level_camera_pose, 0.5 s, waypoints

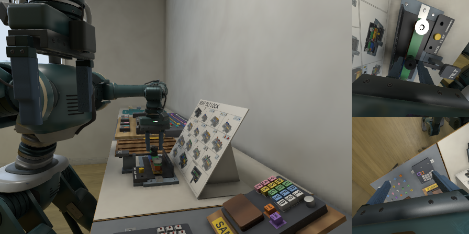R -157 35 304, 0 100 0, 9 0 100, 110. L -81 242 822, 0 100 -1, -96 0 -29, 39. Base. Camera 332, 0 15 99, 100 -1 0
R461509326500600500509500600110 L480560456500600499404500471039 B500500500

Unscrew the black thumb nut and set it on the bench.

L480560456500600499404500471000
